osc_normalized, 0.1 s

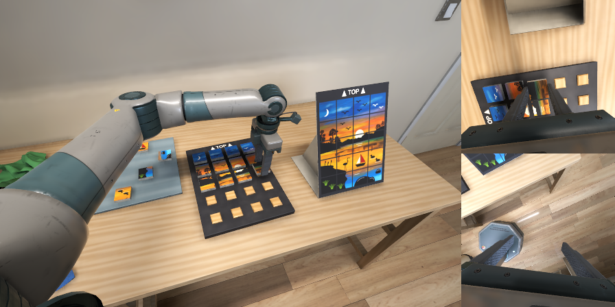R 386 -462 274, 0 0 -100, 0 -100 0, 128. L 652 70 56, 0 0 -100, -84 -55 0, 50. Base. Head 17 44. Camera 133 22 612, 69 21 -70, 29 -96 0

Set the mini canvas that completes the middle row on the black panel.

[0.000, 0.000, 0.000, 0.000, 0.000, 0.000, -1.00, -0.003, -0.003, -0.038, 0.001, 0.002, 0.014, 0.32, 0.000, 0.000, 0.000, 0.000, 0.000]
